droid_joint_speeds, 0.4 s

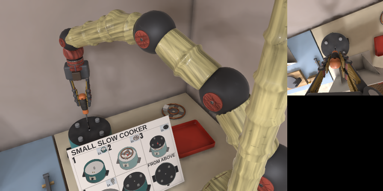R joints -20 42 12 59 2 68 -139, 732 272 302, -3 2 -100, -36 -93 -1, 31. Torso joints 273. Base. Camera -181 456 976, 71 -37 -59, -48 -87 -4

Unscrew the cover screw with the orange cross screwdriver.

[0.01, -0.08, 0.03, 0.07, 0.02, -0.08, 1.53, 0.84, 0.000, 0.000, 0.000, 0.000]
